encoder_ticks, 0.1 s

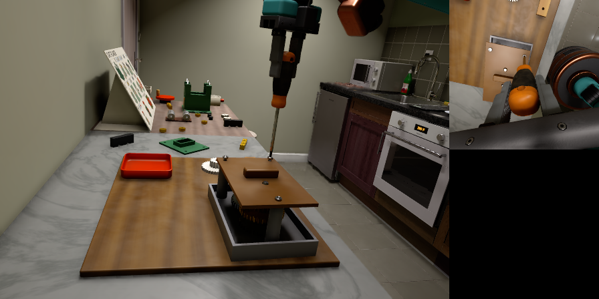R joints 11 6 71 0 103 -140, 680 -120 292, 1 -1 -100, -78 -63 0, 33. Camera 775 509 334, 0 -95 -32, -100 -4 9
2172,2111,2856,2045,3215,454,33

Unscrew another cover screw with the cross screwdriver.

2172,2115,2844,2044,3227,467,24
